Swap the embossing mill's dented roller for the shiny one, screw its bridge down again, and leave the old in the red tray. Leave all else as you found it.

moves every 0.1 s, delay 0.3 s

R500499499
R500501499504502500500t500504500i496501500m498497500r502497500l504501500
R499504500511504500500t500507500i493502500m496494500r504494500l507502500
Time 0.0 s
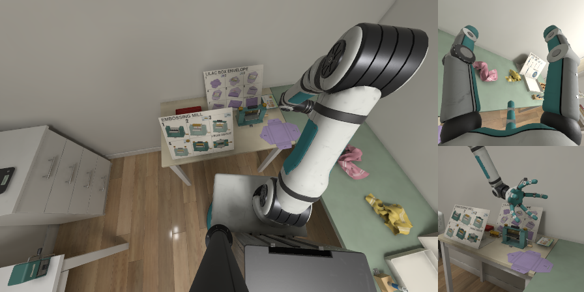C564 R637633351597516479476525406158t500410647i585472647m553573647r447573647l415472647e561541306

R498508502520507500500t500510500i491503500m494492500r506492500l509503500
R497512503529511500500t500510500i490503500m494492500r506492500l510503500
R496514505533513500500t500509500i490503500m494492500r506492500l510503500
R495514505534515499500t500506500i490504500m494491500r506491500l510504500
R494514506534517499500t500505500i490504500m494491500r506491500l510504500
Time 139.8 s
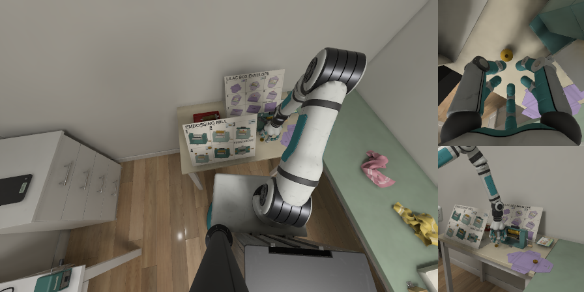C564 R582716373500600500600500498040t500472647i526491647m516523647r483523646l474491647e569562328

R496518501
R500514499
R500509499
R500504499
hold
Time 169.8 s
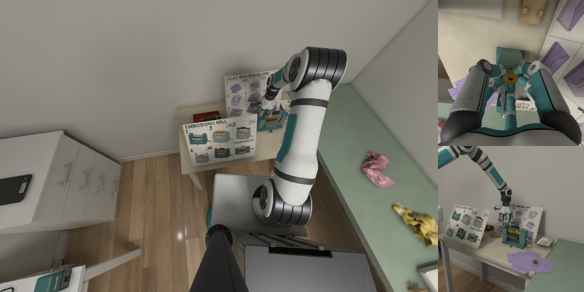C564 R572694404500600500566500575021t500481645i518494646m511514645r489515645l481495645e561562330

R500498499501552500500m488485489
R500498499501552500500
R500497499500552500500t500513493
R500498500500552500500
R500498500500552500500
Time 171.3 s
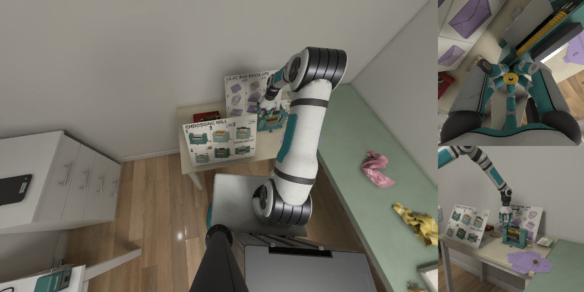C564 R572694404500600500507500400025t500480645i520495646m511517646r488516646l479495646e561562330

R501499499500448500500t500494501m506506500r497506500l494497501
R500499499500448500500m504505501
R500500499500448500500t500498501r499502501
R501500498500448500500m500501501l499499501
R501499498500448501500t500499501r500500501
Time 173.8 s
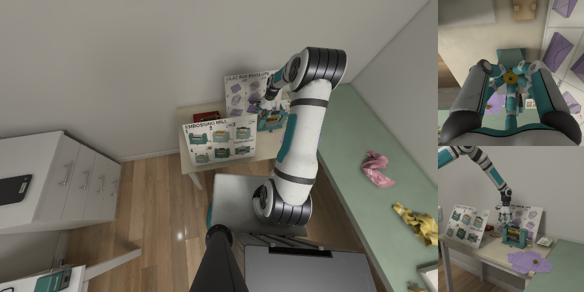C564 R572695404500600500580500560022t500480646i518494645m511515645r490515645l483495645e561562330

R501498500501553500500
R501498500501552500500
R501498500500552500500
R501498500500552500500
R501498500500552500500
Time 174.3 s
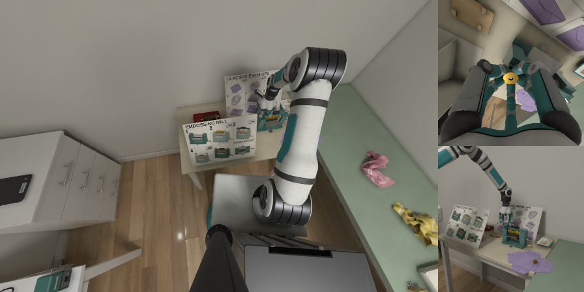C564 R572695404500600500594500466021t500481646i518494645m510515645r489515645l483494645e561562330

R501498500501552499500
R501498500501549499500t500511494i486505492m493487492r507488492l514505492
R501498500500531500500t500504499i495502498m498496498r503496498l505502498
R501498500500511500500t500499500i500499500m501500500r499500500l500499500
Ri501500500l499499500
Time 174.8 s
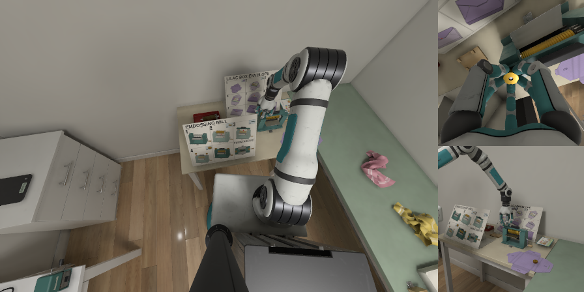C564 R572695404500600500524500403021t500481646i518495645m510515645r489515645l483494645e561562330

R501499499500495500500t500499499i501499499m500500499r500500499
R501499499500477500500t500499499m500500499r500500499l500499499
R501499499500458500500t500497500i503499500m501502500r499501500l498499500
R501499499500450500500t500494501i506498501m504504500r496505500l494498500
R501499499500448500500i506498501m505504500r496506500l492499500
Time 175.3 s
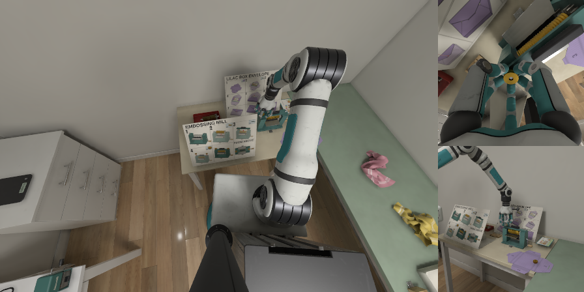C564 R572695404500600500513500401026t500479646i519494645m511518646r488517646l481494646e561562330

R500499499500448500500t500496501m504503501
R500499498500448500500i503499501m502502501r498502501l497499501
R501499498500448501500
R501499499500448501500r500500501
R501499499500448500500
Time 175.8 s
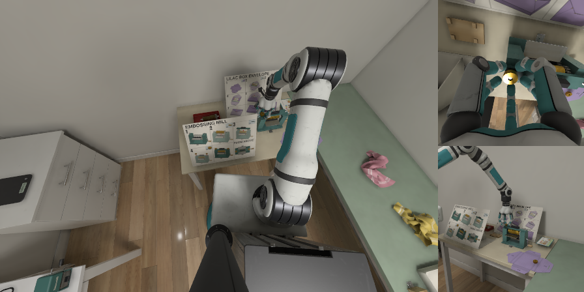C564 R572694404500600500588500453039t500473646i525492646m516522646r484523646l473492646e560562330

R500499499500448500500
R500499499500449500500
R500499499500449500500
R501499499500448500500
R501499499500451500500t500502500i498501500m500499500r501498500l502501500
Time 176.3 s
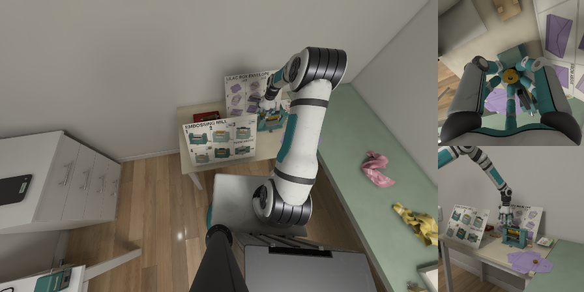C564 R572694404500600500588500547040t500472647i526492647m516522646r484523647l473491647e561562330

R501499499500469500500t500505500i495502500m497496500r503495500l505502500
R500499499500489500500t500505500m495493500l508503500
R500499499500498500500t500505500i495502500m497496500r503495500l505502500
Rt500505500i495501500m497496500r504495500l505502500
Rt500501499i498500499m499499499r501499499l502500499
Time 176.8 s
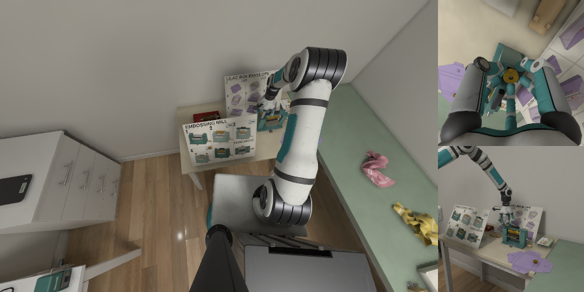C564 R572694404500600500531500595034t500475647i524493647m515520646r485520647l476492647e561562330

Rt500505497i492502496m495493496r505494496l509503496
R501500499500504500500t500511494i484505491m490486492r510487491l517505491
R501499499500522500500t500518490i475508484m485479484r515479484l526508483
R501499499500541500500t500521487i471509479m482477480r517477480l530509479
R500499499501550500500r516477481l529508479
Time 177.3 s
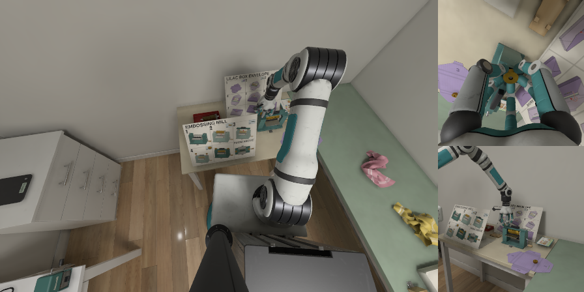C564 R572695404500600500531500595023t500480646i519494646m511515646r489515646l481494646e560562330

R500498499501552500500
R500498499500553500500l529506480
R500498499500553500500t500520488
R500498499501552500500
R500498500501552500500
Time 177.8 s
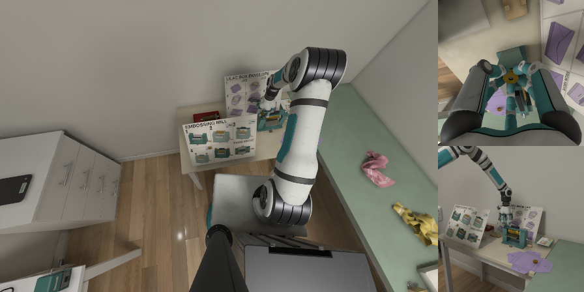C564 R572695404500600500590500543020t500481645i518495645m511513645r490514645l482496646e560562330

R500498500500552500500
R500498500500552500500
R500498500501552500500i472507480m481478480r517479481l530506479
R500498500501552500500
R501498500500552500500
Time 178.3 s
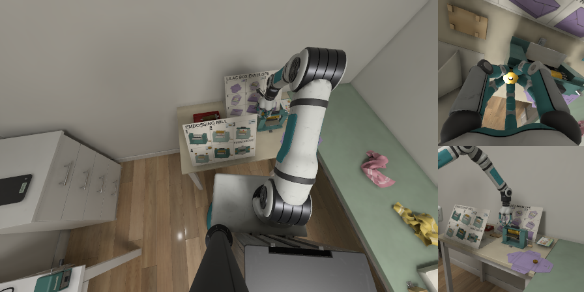C564 R572695404500600500586500448020t500482645i518495645m511514645r489514645l482495646e560563330

R501498500500549500500t500515491i478506486m485483486r513483487l523504485
R501498500500531500500t500505497i492502496m495494496r505494496l509502496
R501498500500512500500t500499500i501500500m500500501r499500500l500500501
Rm500501500l499500500
R501499500501495499500t500499500r500500499
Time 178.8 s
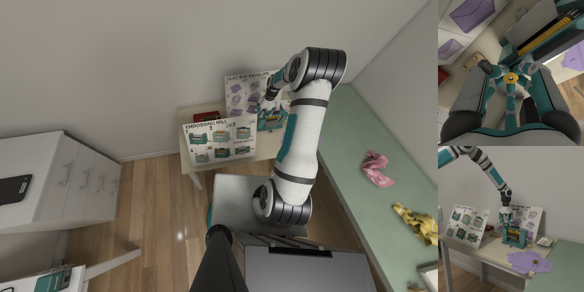C564 R572695404500600500510500401020t500481645i518495645m511514645r489514645l482495646e561562330

R501499500501479500500t500499500i500500499m500500499r500500499l500499499
R500499499500463500500t500497500i502499500m502501499r499501499l498499499
R501499499500456500500t500494501i506497500m504505500r497505500l494497500
R501499499500455500500i506497501m505506500r497506500l493497500
R501499499500455500500t500496501r497506501l495497501
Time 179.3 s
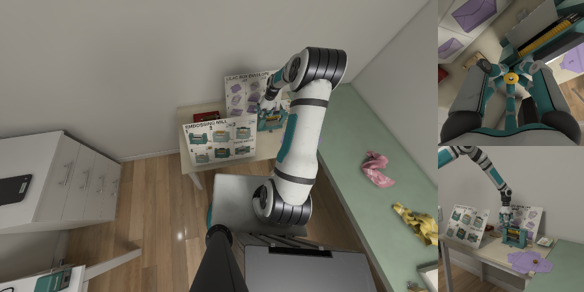C564 R572695404500600500526500403026t500479645i520495645m512517646r486516646l480495646e561562330

R500499498500454500500m502503501r499503501
R500499498500454500500t500498500
R501499499500455500500
R501500499500455500500
R501500499500458500500t500502500i499500500m499499500r500499500l502501500
